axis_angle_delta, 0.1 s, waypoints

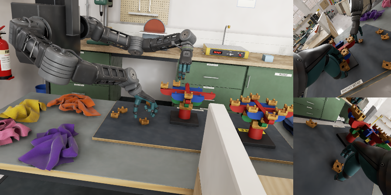R 495 -25 58, 0 0 -100, 78 62 0, 70, tips 15 4 125, 24 89 126, 6 89 126, -10 40 66. L 619 228 205, 1 0 -100, -15 99 -1, 32, tips 15 -21 124, 24 -68 125, 6 -67 125, -10 -42 56. Base. Camera 783 -1106 549, -24 91 -34, 96 28 7

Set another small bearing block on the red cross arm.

right position: 0.0 0.0 0.1; rotation: 0.21 0.08 -0.97 0.5; gripper: 7.1; thumb: 0.0 0.0 0.0; index: 0.0 0.1 0.0; middle: 0.0 0.0 0.0; ring: 0.0 0.0 0.0
left position: 3.3 -1.0 0.3; rotation: 0.02 -0.49 -0.87 0.8; gripper: 1.7; thumb: 0.1 -1.2 -0.2; index: -0.1 0.5 -0.1; middle: 0.0 0.6 -0.2; ring: 0.0 0.1 0.0
base: 0.0 0.0 0.0
